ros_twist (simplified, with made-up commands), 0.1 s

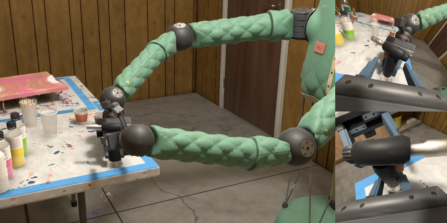R 1039 58 41, 23 76 -60, 96 -29 0, 38. L 1041 87 105, 0 -94 -34, -100 -1 0, 69. Camera 1388 1269 629, -38 -86 -34, -92 40 0

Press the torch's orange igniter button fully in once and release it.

right_twist: {linear: {x: -0.002, y: -0.007, z: 0.003}, angular: {x: 0.00, y: 0.00, z: 0.00}}
right_gripper: {position: 0.000}
left_twist: {linear: {x: -0.004, y: -0.094, z: -0.033}, angular: {x: 0.00, y: 0.00, z: 0.00}}
left_gripper: {position: 0.069}
